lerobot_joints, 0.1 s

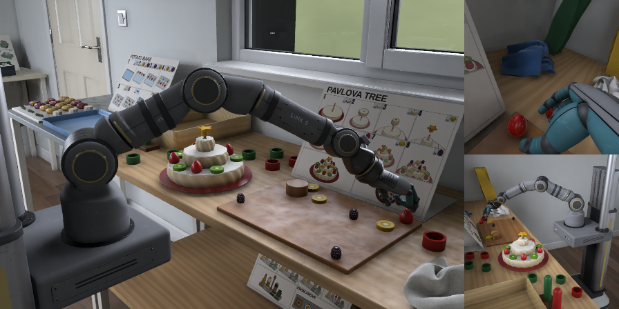R joints 24 56 -15 64 -3 16 65, 619 -369 65, 49 9 -87, 18 -98 0, 28, tips 13 12 105, 13 67 105, 6 37 62. Torso joints 468. Base. Camera -300 -832 515, 63 71 -32, 75 -66 -1
{"j1.pos": 24.5, "j2.pos": 55.8, "j3.pos": -14.9, "j4.pos": 64.2, "j5.pos": -3.1, "j6.pos": 16.2, "j7.pos": 64.6, "grip.pos": 34, "thumb_x.pos": 12.6, "thumb_y.pos": 11.8, "thumb_z.pos": 104.7, "index_x.pos": 12.8, "index_y.pos": 67.2, "index_z.pos": 105.3, "middle_x.pos": 5.5, "middle_y.pos": 36.9, "middle_z.pos": 62.1, "t1.pos": 468.5, "forward.pos": 0.0, "left.pos": 0.0, "turn_left.pos": 0.0}

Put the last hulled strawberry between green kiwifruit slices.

{"j1.pos": 24.6, "j2.pos": 62.9, "j3.pos": -15.2, "j4.pos": 53.5, "j5.pos": -2.6, "j6.pos": 20.1, "j7.pos": 65.9, "grip.pos": 34, "thumb_x.pos": 13.2, "thumb_y.pos": 11.9, "thumb_z.pos": 104.7, "index_x.pos": 12.8, "index_y.pos": 67.4, "index_z.pos": 105.3, "middle_x.pos": 5.5, "middle_y.pos": 36.7, "middle_z.pos": 61.6, "t1.pos": 468.4, "forward.pos": 0.2, "left.pos": 0.0, "turn_left.pos": 0.0}
